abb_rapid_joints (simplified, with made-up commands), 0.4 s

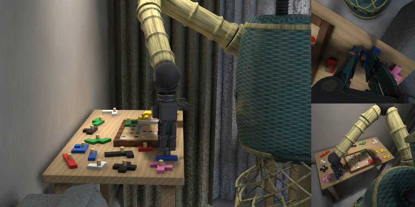R joints 121 0 64 120 -71 -54 -87, 447 200 47, 0 0 -100, -23 97 0, 23. Torso joints 497. Camera 407 1597 502, 5 -97 -22, -100 -5 0
MoveAbsJ [121.1,0.2,63.7,119.9,-71.3,-54.1,-87.2], v10, fine, tool0;
g_MoveTo 23.0;
Set_torso [496.5];

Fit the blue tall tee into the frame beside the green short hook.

MoveAbsJ [120.2,-0.2,63.0,119.8,-72.7,-53.5,-86.4], v30, fine, tool0;
g_MoveTo 0.4;
